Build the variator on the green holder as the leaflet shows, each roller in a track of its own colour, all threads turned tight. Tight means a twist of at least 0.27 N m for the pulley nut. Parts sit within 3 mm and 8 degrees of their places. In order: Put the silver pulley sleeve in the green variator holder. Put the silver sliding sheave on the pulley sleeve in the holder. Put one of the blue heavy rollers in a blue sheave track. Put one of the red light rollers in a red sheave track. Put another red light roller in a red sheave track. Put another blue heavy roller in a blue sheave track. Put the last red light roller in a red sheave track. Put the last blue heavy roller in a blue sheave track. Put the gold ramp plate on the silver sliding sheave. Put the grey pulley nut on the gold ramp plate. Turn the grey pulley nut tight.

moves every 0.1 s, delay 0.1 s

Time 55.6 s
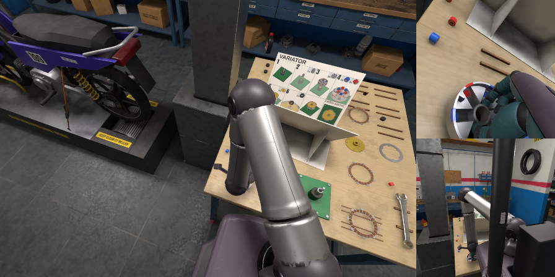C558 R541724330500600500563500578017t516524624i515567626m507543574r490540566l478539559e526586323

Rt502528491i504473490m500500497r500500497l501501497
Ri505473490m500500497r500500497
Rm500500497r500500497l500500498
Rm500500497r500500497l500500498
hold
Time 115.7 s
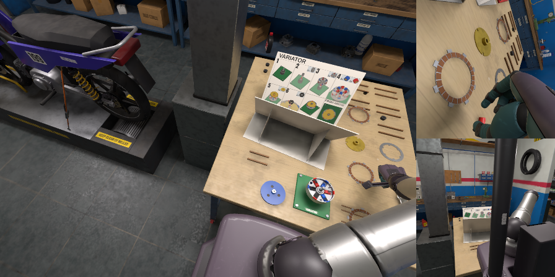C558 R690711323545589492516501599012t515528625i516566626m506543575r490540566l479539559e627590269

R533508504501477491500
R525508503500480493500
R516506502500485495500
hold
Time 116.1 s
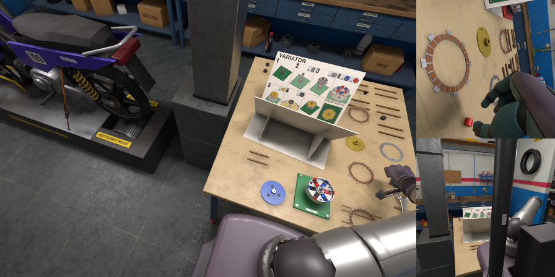C558 R702713325554584505493499600012t515528625i516566626m506543575r490540566l479539559e630601266

hold
hold
hold
hold
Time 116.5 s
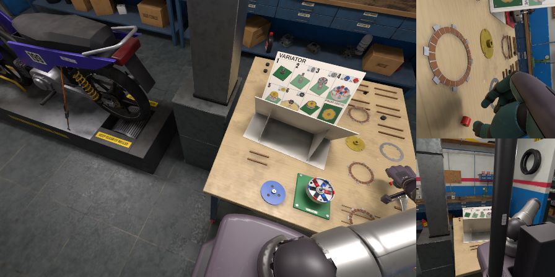C558 R704714325556583509485500599012t515528625i516566626m506543575r490540566l479539559e631604267

hold
hold
R498498500
hold
R498498500
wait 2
R501502499500499500500
R505507499500497500500
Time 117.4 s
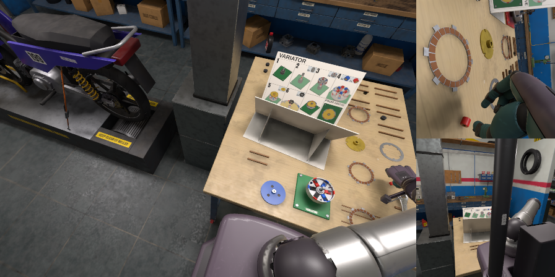C558 R704714326556583509485500599012t515528625i516566626m506543575r490540566l479539559e631603267

R510514499500496500500
R514521499500495500500
R516523500500496499500
R515523500t500506500i500494500
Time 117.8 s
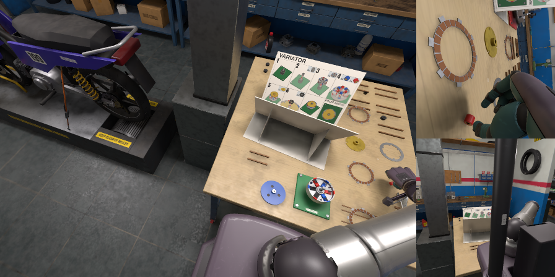C558 R708719326555583511481500598012t515528625i516566626m506543575r490540566l479539559e631609269

R511517501500498499500
R507511501t500506500i500494500
R503506501t500505500i501494500
R501502500t500501500
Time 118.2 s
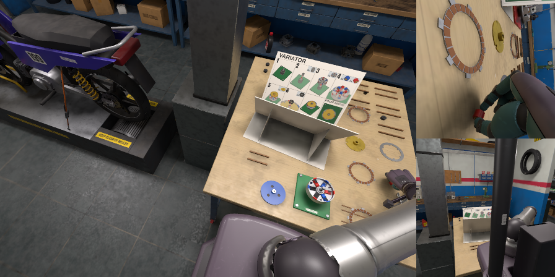C558 R711724326555582512479500598004t515533625i516560626m506543575r490540566l479539559e631620271

Rt501504498i501495498m500500499r500500499l500500499
Rt501505498m500500497r500500497l500501498
Rt501509498i501494498l501500497
Rt500508499m500500497r500500497l501501497
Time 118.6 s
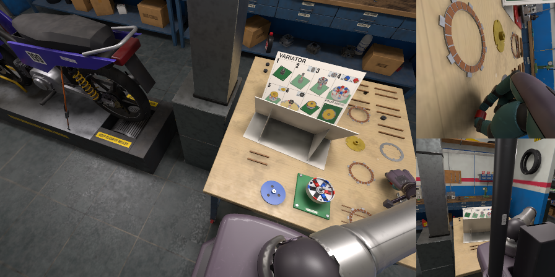C558 R712725326555582512479500598003t515534624i516559626m506543573r490540564l478539558e630621271

Rt500507499m500500497r500501498
R497497499
R495494499t501506498i500493498m500500498r500501499l500500499
R489487498499500501500
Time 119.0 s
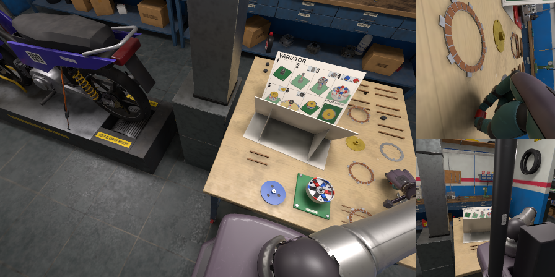C558 R712725326555582512479500598002t515534625i516559626m506543569r490541561l479540556e631621271

R481480496499499502500
R468472494499496504500
R454468492498494506500e497442490
R441465490497491509500
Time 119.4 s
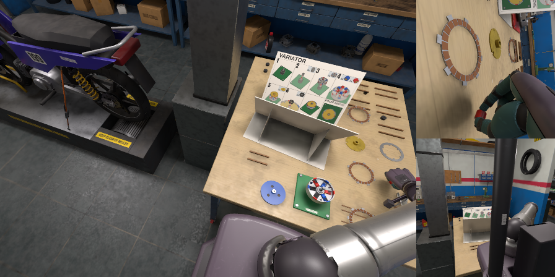C558 R707720325554583512478500598002t515534625i516559626m507543569r490541561l479540555e631612270

R432464489496488512500
R427463487496486514500
R424463486495486515500
R424462484494485515500
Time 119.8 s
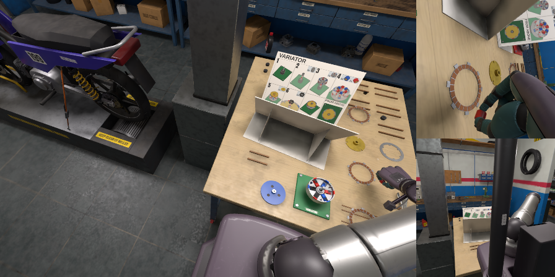C558 R685708322542590515465500594002t515534625i516559626m507543569r490541561l479540555e628592268

R424462483493485515500e473447507
R424462482492485515500e471451507
R424463480491485515500e470454507
R423467480491485515500
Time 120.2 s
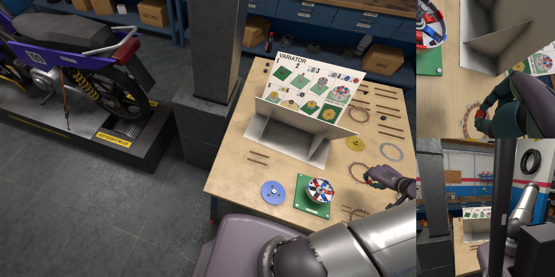C558 R661697317526596514451501587002t515534625i516559626m507543569r490541561l479540555e620575270

R422472480490485515500
R421482481491485514500
R422493483491486512500
R427505486492489510500e485490510
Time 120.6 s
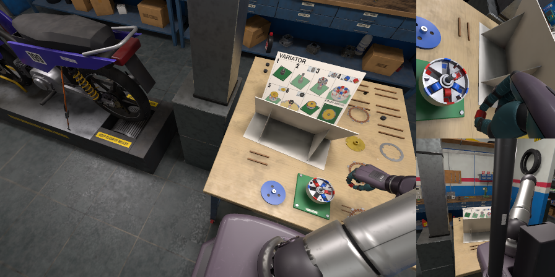C558 R637689311510599508438500578002t515534625i516559626m507543569r490541561l479540555e611563273

R436514490493491508500e492498510
R451516493495494506500
R466515496497496504500
R480510498
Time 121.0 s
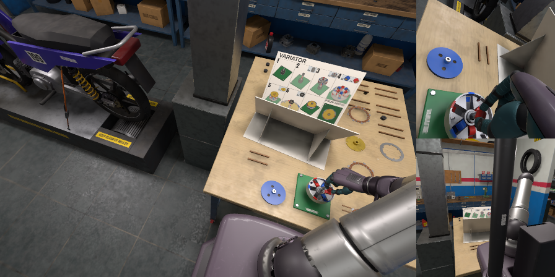C558 R618693308501600501431500572002t515534625i516559626m507543569r490541561l479540555e607561275

R489505499499499501500
hold
R498500499
hold
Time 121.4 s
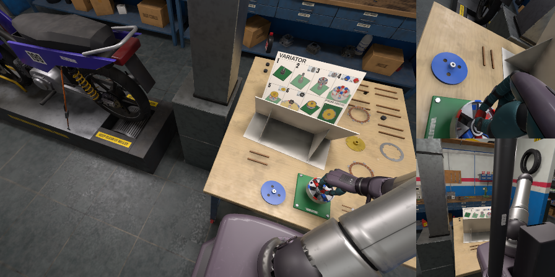C558 R614695308500600500430500571002t515534625i516559626m507543569r490541561l479540555e607562277

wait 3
R500500499
Rt502507498m500500499r500500499
hold
R500500499
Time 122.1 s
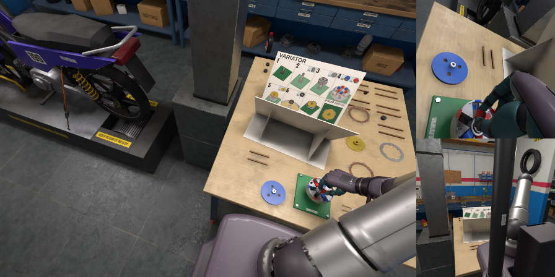C558 R614695308500600500430500571002t515534625i516559626m507544568r490541560l479540555e607562277

hold
hold
R499503499500499500500
R499508499500498500500
R499517499
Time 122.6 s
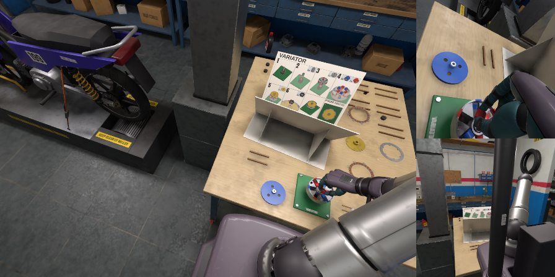C558 R615695308500600500429500571002t516534625i516559626m507544568r490541560l479540555e608562277

R499524500500498500500
R498527500500498500500
R498526499t500505499i501495499
R499520499t500502500i500498500
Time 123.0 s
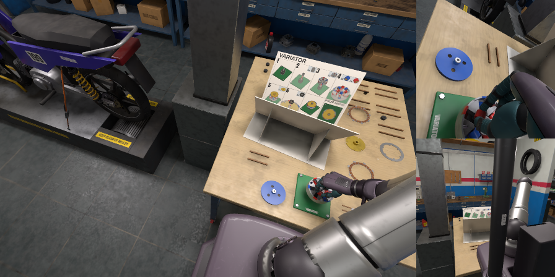C558 R614703308500600500428500569002t516534625i516559626m507544568r490541560l479540555e611567279

R499514499t500499500i500501500
Rt500497500i499503500
Rt500496499i499504499
hold
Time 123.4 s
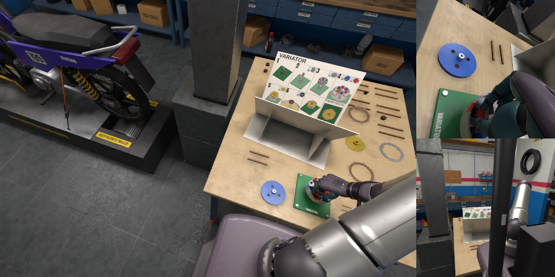C558 R614707308500600500427500569005t515532625i515560626m507544568r490541560l479540555e614572280

Rt501497500
Rt501497501i500503501
Rt501496501
R499499499i499503501
R499495499i499503500
R500488499t502497501i499503500
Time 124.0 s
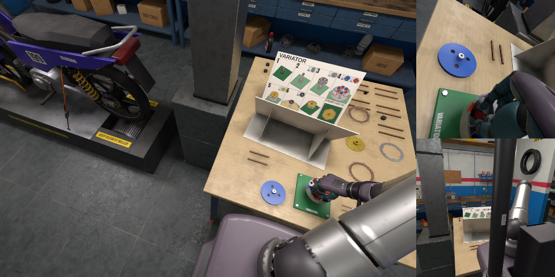C558 R614707308500600500427500569009t515530624i515563626m507543568r490541560l479540555e614572280

R503476498500502499500i500501500e491481492
R509464498501506499500t502495500i500503500m500500502r500500501l500500501
R520452497501512500500t500498500i500502500m500499503r500499503l500500502
R533445497500519500500t499500499i500501499m500499503r500499504l500500503
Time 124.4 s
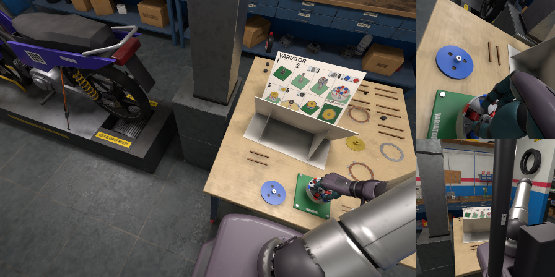C558 R615702308500600500429500570014t517526625i515566626m507543568r490541560l478540555e611567278

R548443496500526500500t498502500m500500502r500499503l500500502
R559446495500532500500m500500502r500500502l500500502
R562454494500533500500t499501500m500500502r500500502e488481482
R559463494500531500500m500500502
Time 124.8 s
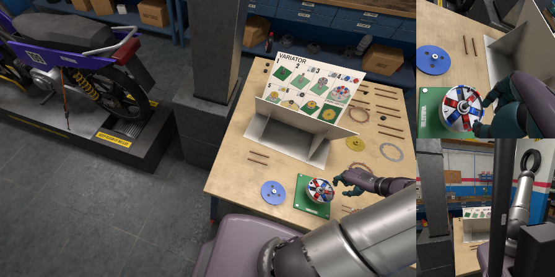C558 R628685307501600500448500585014t515527625i515567625m507543572r490540565l478540558e605557273

R547474495500525500500i500499500
R534483496500519500500m499501501l501499501
R519491497
hold
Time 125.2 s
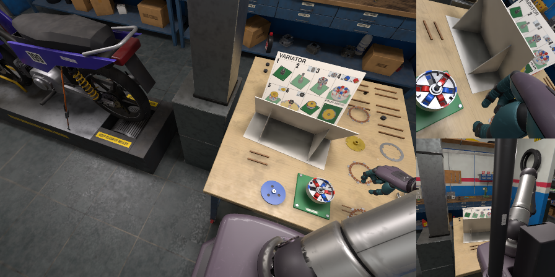C558 R644675306500600500475500597013t515527625i515567625m506543573r490540566l478539559e603554269

R503498499
hold
hold
hold
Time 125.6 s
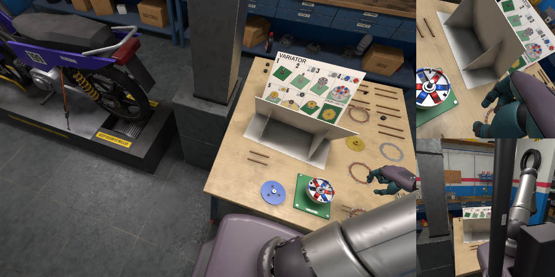C558 R647674305500600500479500598013t515527625i515567625m506543574r490540566l479539560e603554269

hold
B499498502
B497495504
B494491508
B491487511
B489483514
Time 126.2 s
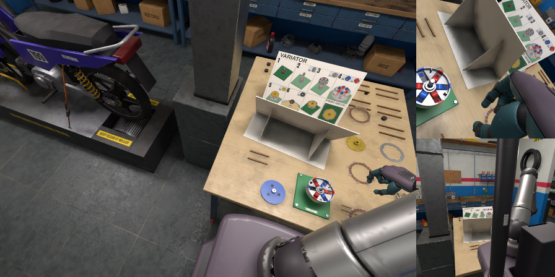C558 R647674305500600500479500598013t515527625i515567625m506543574r490540566l479539560e603553269

B487479517
B484475520
B482472523
B480469526
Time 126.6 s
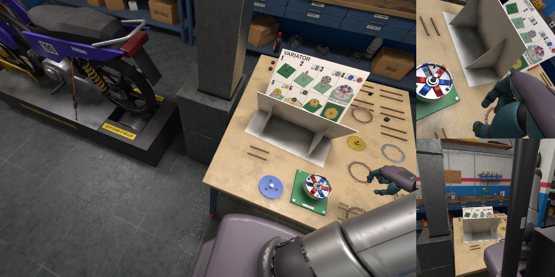C558 R647674305500600500479500598013t515527625i515567625m506543574r490540566l479539560e603553269

B478465529
B476461532
B474458535
B473455537
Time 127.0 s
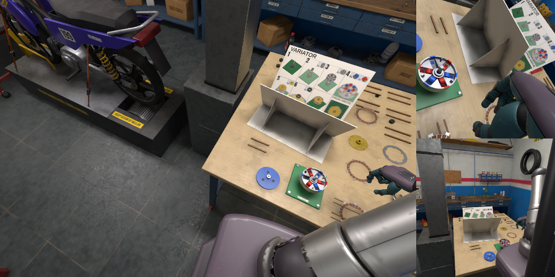C558 R647674305500600500479500598013t515527625i515567625m506543574r490540566l479539560e603553269

B471452539
B470450541
B468447544
B466445546
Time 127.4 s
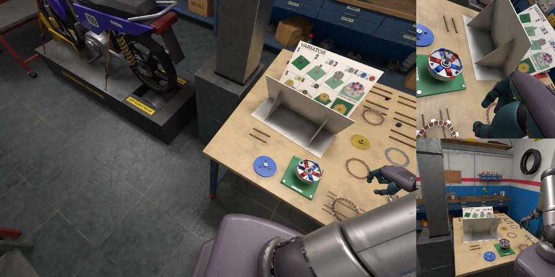C558 R647674305500600500479500598013t515527625i515567625m506543574r490540566l479539560e603554269

B465442547
B464441548
B464439550
B463437552
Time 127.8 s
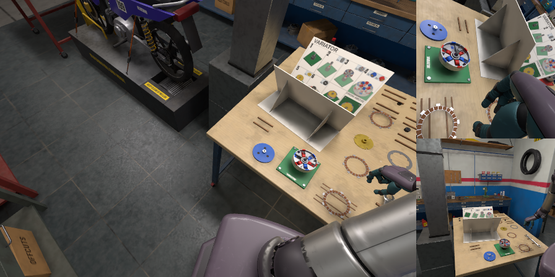C558 R647674305500600500479500598013t515527625i515567625m506543574r490540566l479539560e603554269

B462435553
B461434554
B460434554
B460433554
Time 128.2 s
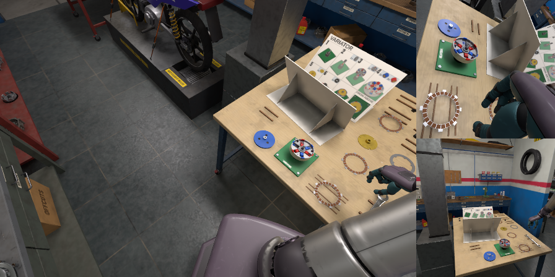C558 R647674305500600500479500598013t515527625i515567625m506543574r490540566l479539560e603554269

B460433555
B460432555
B460433555
B461433555
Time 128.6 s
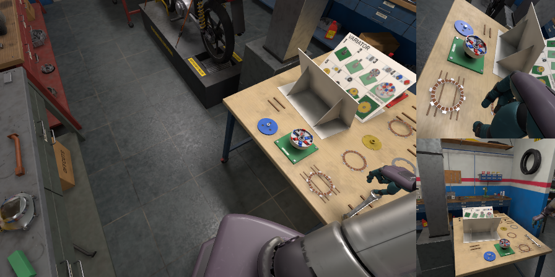C558 R647674305500600500479500598013t515527625i515567625m506543574r490540566l479539560e603554269

B461434555
B461434554
B461435553
B462436552
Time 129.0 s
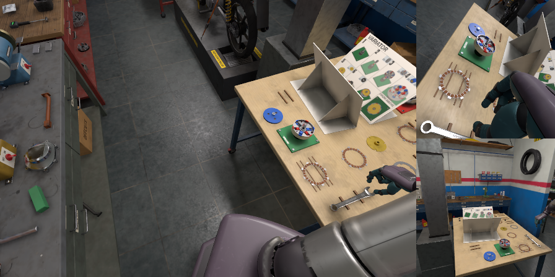C558 R647674305500600500479500598013t515527625i515567625m506543574r490540566l479539560e603554269

B463438550
B464440549
B465442548
B467444546
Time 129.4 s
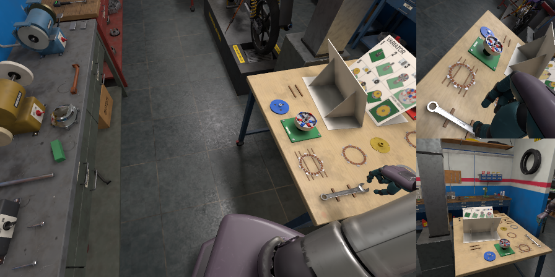C558 R647674306500600500479500598013t515527625i515567625m506543574r490540566l479539560e603554270

B468447544
B469449542
B470452540
B472454538
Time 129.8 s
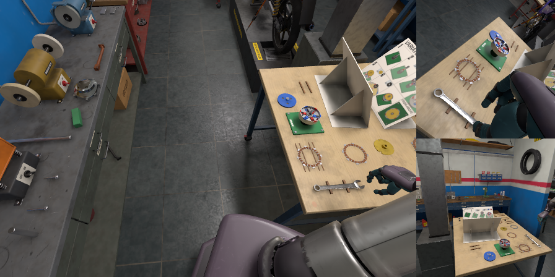C558 R647674305500600500479500598013t515527625i515567625m506543574r490540566l479539560e603554269

B474457535
B476461532
B477464530
B479468527
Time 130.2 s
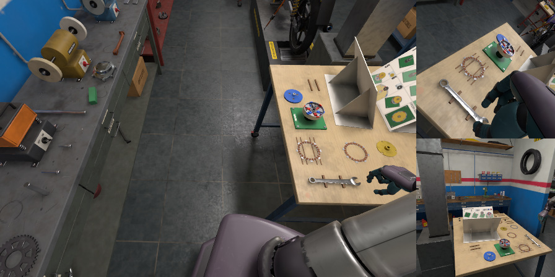C558 R647674306500600500479500598013t515527625i515567625m506543574r490540566l479539560e603554270

B482471524
B484475521
B486478518
B488482515
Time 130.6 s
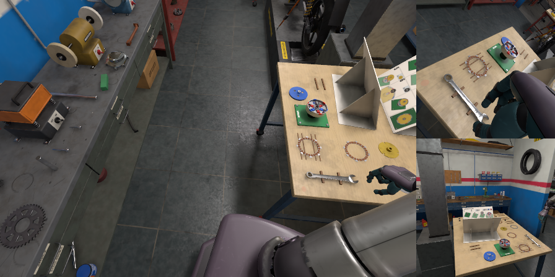C558 R647674306500600500479500598013t515527625i515567625m506543574r490540566l479539560e603554270

B491486512
B494490509
B496493505
hold
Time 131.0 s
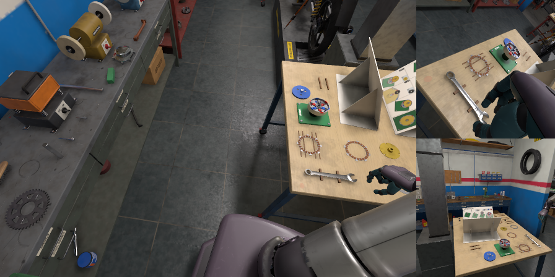C558 R647674306500600500479500598013t515527625i515567625m506543574r490540566l479539560e603554270

B500498501
B501496501
B501492501
B501488500
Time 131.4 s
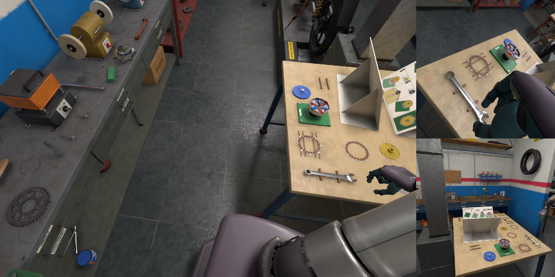C558 R647674305500600500479500598013t515527625i515567625m506543574r490540566l479539560e603554269

B501484500
B502481501
B502477501
B503474501
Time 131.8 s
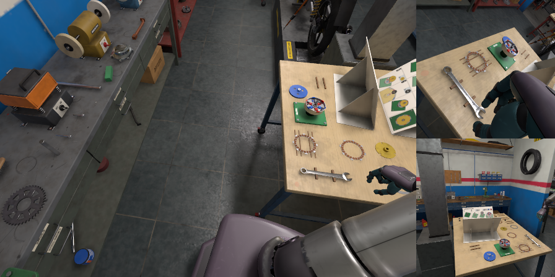C558 R647674305500600500479500598013t515527625i515567625m506543574r490540566l479539560e603554269

B503471502
B503468502
B503464502
B504461502
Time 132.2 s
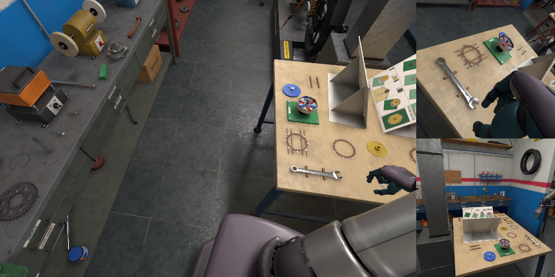C558 R647674305500600500479500598013t515527625i515567625m506543574r490540566l479539560e605554269

B505458502
B505455502
B505452503
B505450503
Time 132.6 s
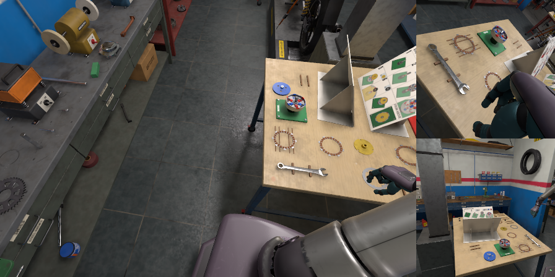C558 R647674305500600500479500598013t515527625i515567625m506543574r490540566l479539560e603554269

B505447503
B505444503
B506442503
B507440503
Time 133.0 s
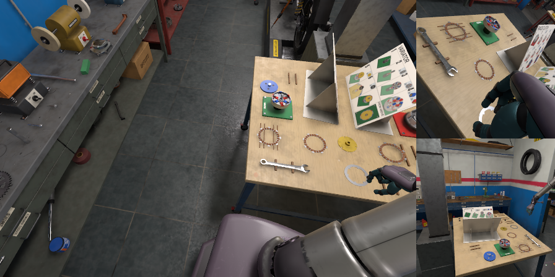C558 R647674305500600500479500598013t515527625i515567625m506543574r490540566l479539560e603554269

B507437503
B506435503
B506433503
B507431504
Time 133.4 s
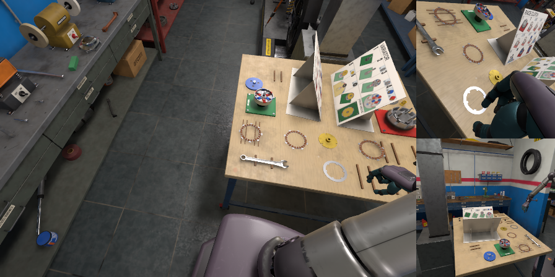C558 R647674305500600500479500598013t515527625i515567625m506543574r490540566l479539560e606554268

B508429504
B508428504
B508427504
B508426504
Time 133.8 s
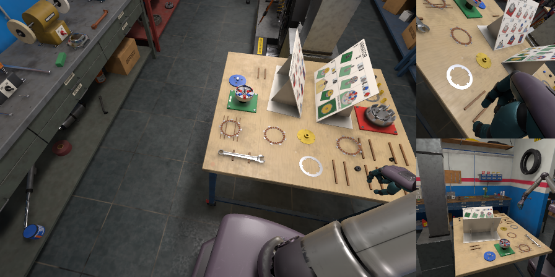C558 R647674305500600500479500598013t515527625i515567625m506543574r490540566l479539560e603554269

B508424504
B508423504
B508422504
B508422504
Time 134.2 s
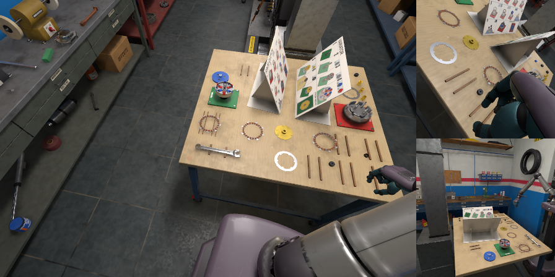C558 R647674305500600500479500598013t515527625i515567625m506543574r490540566l479539560e603554269

R499499499 B508421504
B508421504
B508421504
B508421504
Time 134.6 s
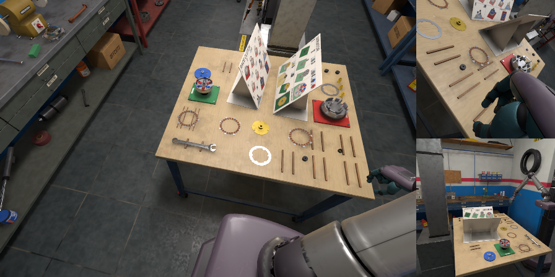C558 R647674305500600500479500598013t515527625i515567625m506543574r490540566l479539560e603554269

B508421504
B508421504
B508422504
B508422504
